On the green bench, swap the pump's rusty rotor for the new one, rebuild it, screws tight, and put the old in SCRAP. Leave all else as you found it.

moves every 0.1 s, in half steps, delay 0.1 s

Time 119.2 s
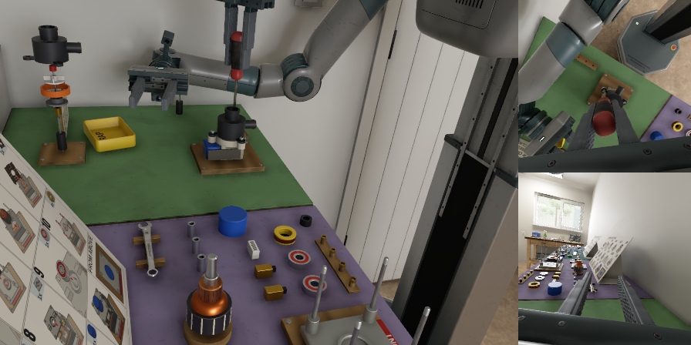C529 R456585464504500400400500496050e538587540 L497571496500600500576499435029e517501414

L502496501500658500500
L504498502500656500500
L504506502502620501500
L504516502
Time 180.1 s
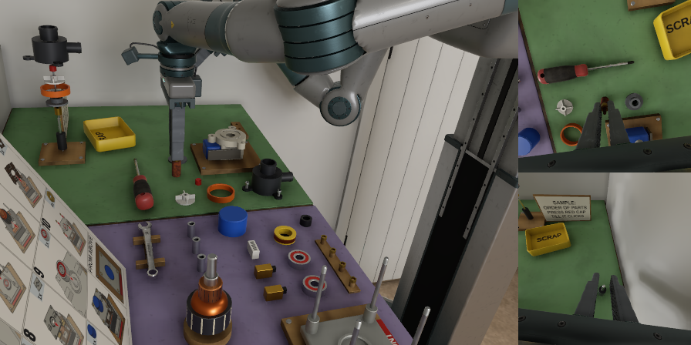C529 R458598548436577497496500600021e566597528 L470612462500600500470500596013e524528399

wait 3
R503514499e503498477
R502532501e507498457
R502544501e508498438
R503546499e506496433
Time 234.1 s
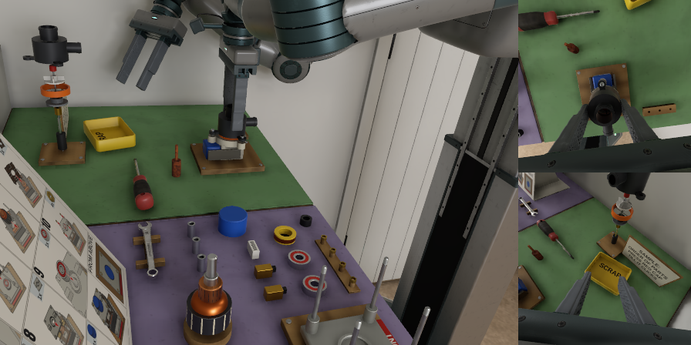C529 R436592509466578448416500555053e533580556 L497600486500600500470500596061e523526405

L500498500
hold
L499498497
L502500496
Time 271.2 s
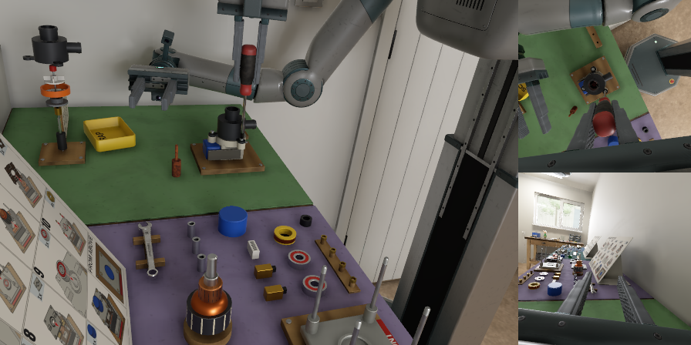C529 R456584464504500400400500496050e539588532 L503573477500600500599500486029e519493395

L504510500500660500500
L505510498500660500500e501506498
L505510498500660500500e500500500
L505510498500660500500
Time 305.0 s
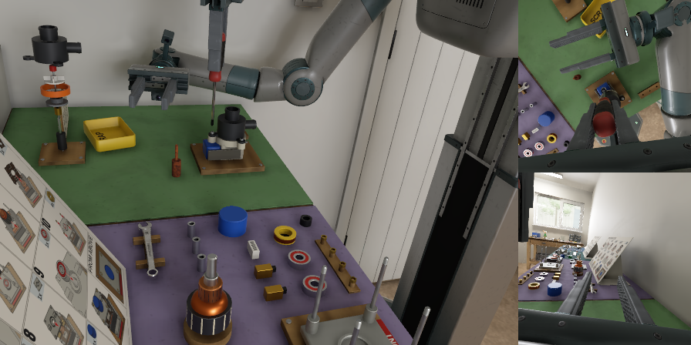C529 R456584464504500400400500496050e539587532 L487570484500600500508500600029e517484406

L500496530500434500500e498496536
L505496535500434500500e499492539
L511494537500434500500
L517494537499434502500
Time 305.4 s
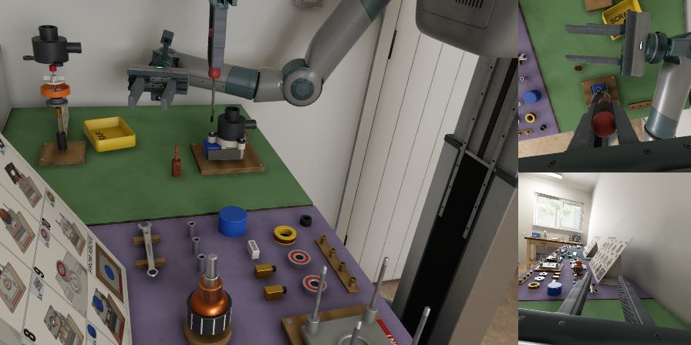C529 R455584464504500400400500496050e539587532 L486569489500600500472500596029e517483411

L524496536500434500500
L530498532502434501500
L535500525502434501500
L535500519502432501500e500492515
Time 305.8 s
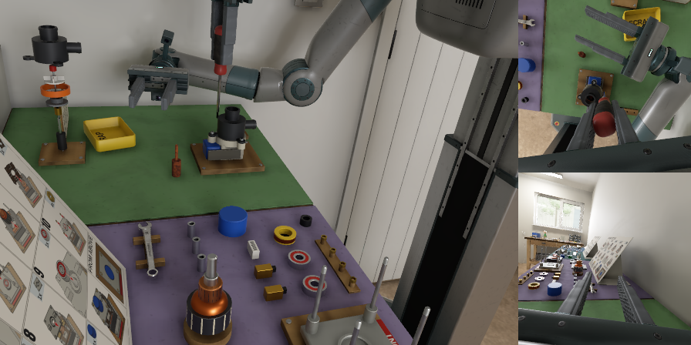C529 R456584464504500400400500496050e539587532 L489569495500600500440500580029e517481417

L536500513500432500500e501488513
L536500508500432500500e502484512
L533502503500434500500
L528502501500434500500
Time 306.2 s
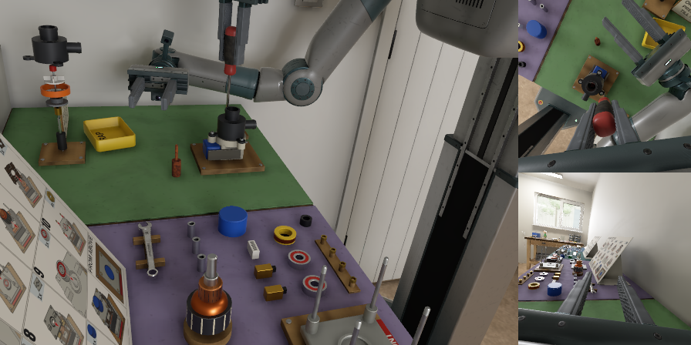C529 R456584464504500400400500496050e539587532 L494569497500600500415500553029e518479418

L520500498500434500500
L514498497500436500500
L510498498500454500500
hold
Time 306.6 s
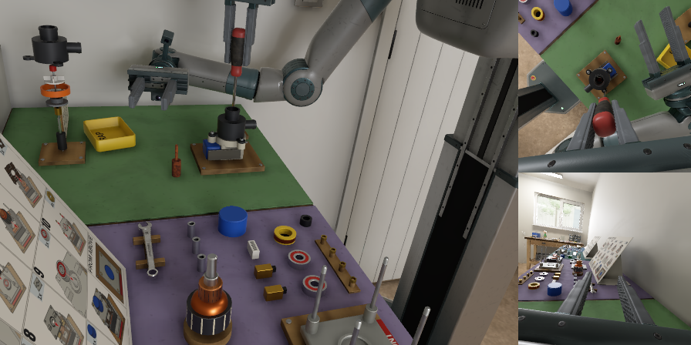C529 R455584464504500400400500496050e539587532 L497570497500600500402500521029e518477418

hold
L503498499500496500500
hold
hold
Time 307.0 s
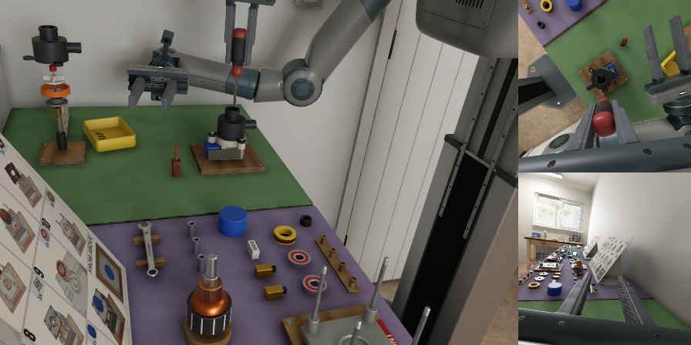C529 R455584464504500400400500496050e539587532 L497570497500600500401500513029e518477418

L503504497
L505508498
L505514498
L503516497
L503516499
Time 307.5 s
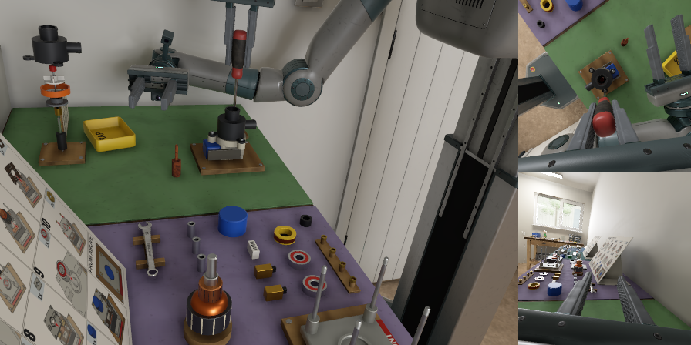C529 R455584464504500400400500496050e539587532 L498571497500600500401500513029e518478418

L503516499500508500500
L505512498500548500500e495538496
L506508496500594500500e493574480
L504510495500630500500e494578478
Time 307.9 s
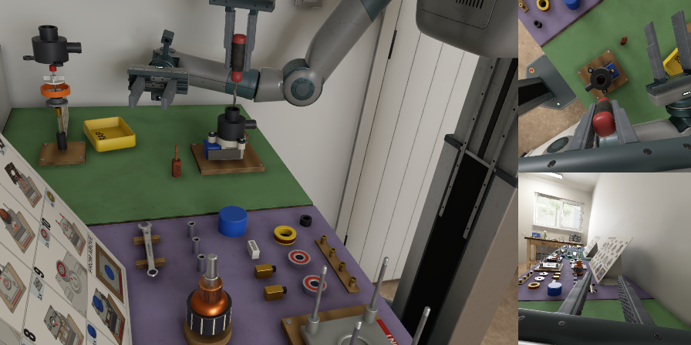C529 R456584464504500400400500496050e539587532 L497573497500600500402500518029e518480418

L502510494501648498500e495564485
L500510494499654497500e498542488
Re498500499 L502510494501658498500e500526496
L502510496500658500500e500520496
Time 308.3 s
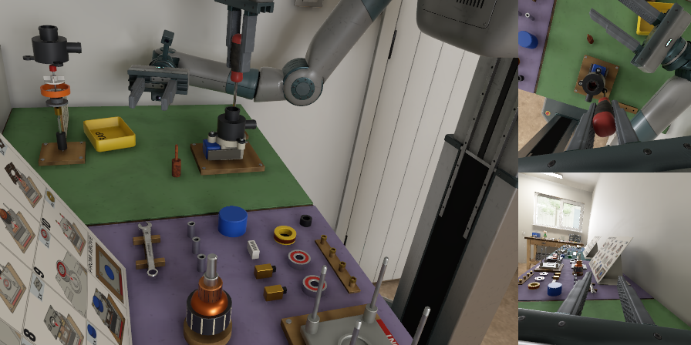C529 R456584463504500400400500496050e539587532 L498573497500600500439500579029e517488415

L502510496500660500500e500516496
Re496502498 L502510496500660500500e500516500
L502510496500660500500e499512502
L501510498500658500500
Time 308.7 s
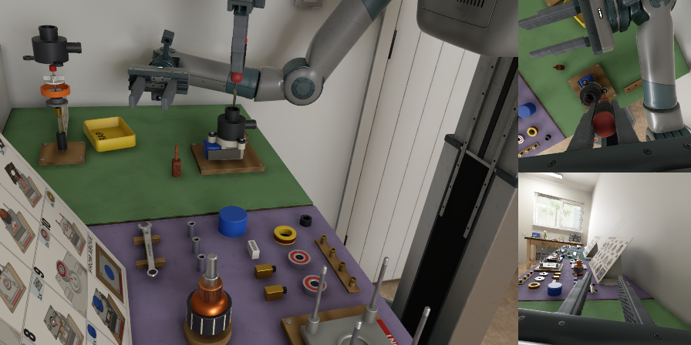C529 R456584464504500400400500496050e539586532 L497573496500600500519500598029e517490415

L501510498500658500500
L501510498500658500500
L503510499500660500500e499516502
L503510499500660500500e499512502
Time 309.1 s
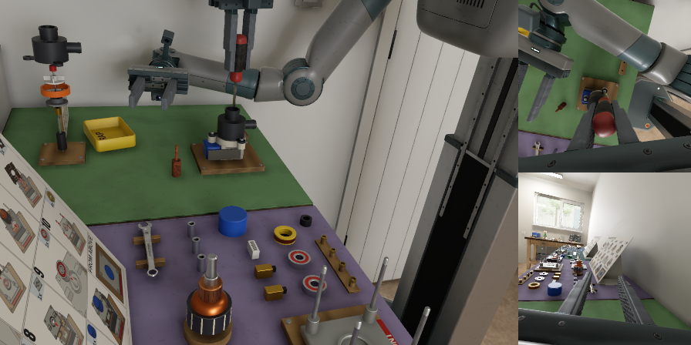C529 R456584464504500400400500496050e539587531 L497573496500600500586500551029e517491415

L503510499500660500500e499508502
L504510500500658500500e499510502
L504510500500658500500e500512500
L504510500500658500500e500512500
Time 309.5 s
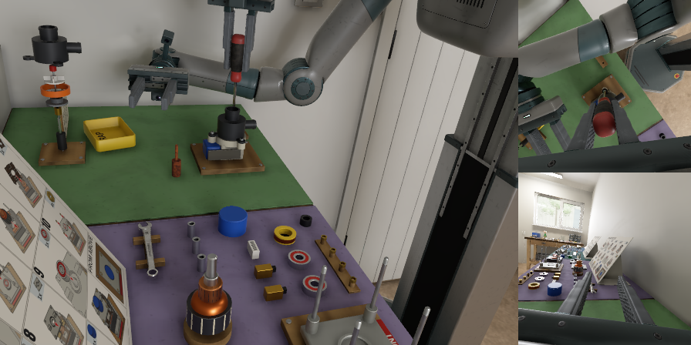C529 R456584464504500400400500496050e539587531 L497573496500600500595500469029e517491415

L504510500501660498500e500512500
L504510500501660498500e500512500
L504510500501660498500e500512500
L507510499500660500500
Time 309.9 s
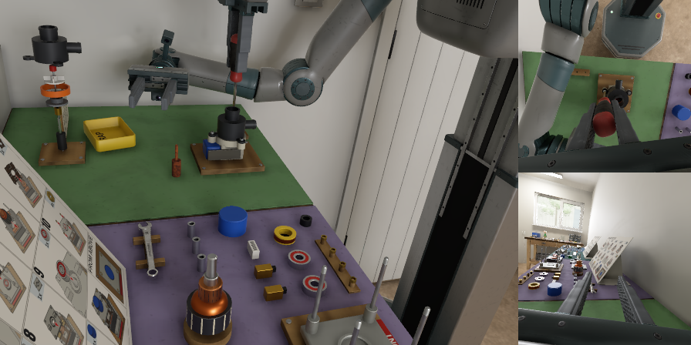C529 R456584464504500400400500496050e539587531 L497573497500600500540500408029e517491415

L507510499500660500500
L505510498500658500500
L504510500499658497500e500510500
L505510498499656497500e500508504
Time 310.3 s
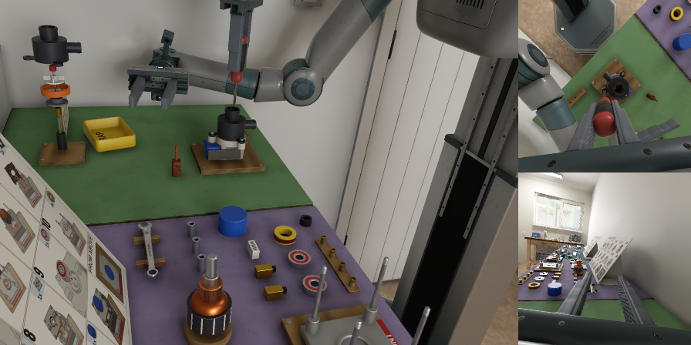C529 R456584464504500400400500496050e539587531 L497573497499600500457500410029e517492415

L505510498498626499500
L505510498500580500500
hold
hold
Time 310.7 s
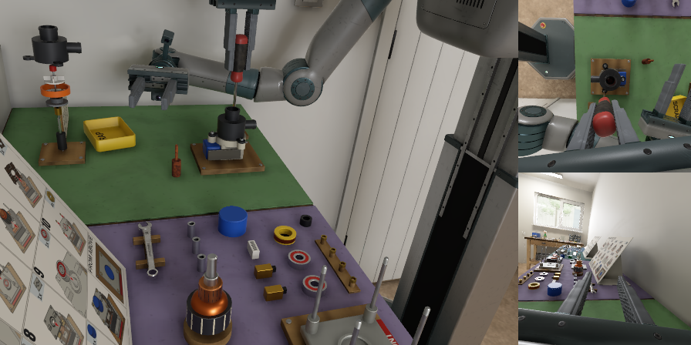C529 R456584464504500400400500496050e539587531 L497573497499600500409499459029e517492415

hold
hold
L503498499
L503488499498492499500
L503486499498454499500
